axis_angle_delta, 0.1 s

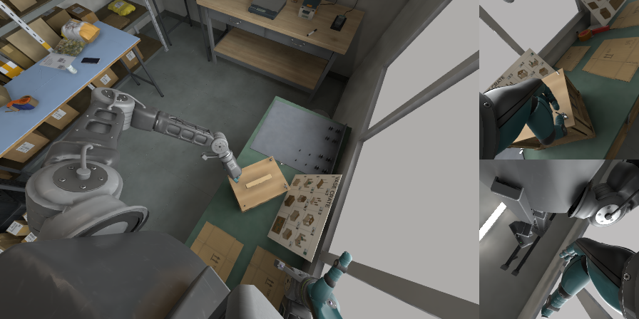R 254 -161 706, 67 20 72, -68 -23 70, 96, tips 15 -12 123, 21 106 124, 4 106 125, -13 107 122. L 327 223 223, 1 4 -100, 14 99 4, 5, tips 18 -33 106, 18 -62 108, 7 -43 74, -10 -40 66. Base. Head 45 69. Camera 199 40 1013, 26 26 -93, 71 -71 0

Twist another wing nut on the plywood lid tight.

right position: 0.0 0.0 0.0; rotation: 0.78 0.06 -0.62 0.1; thumb: 0.0 0.0 0.0; index: 0.0 0.0 0.0; middle: 0.0 0.0 0.0; ring: 0.0 0.0 0.0
left position: 0.1 0.1 0.0; rotation: -0.04 0.00 1.00 19.5; gripper: 0.5; thumb: 0.1 0.0 0.0; middle: 0.0 0.0 0.0; ring: 0.0 0.0 -0.1
head: -0.1 0.0
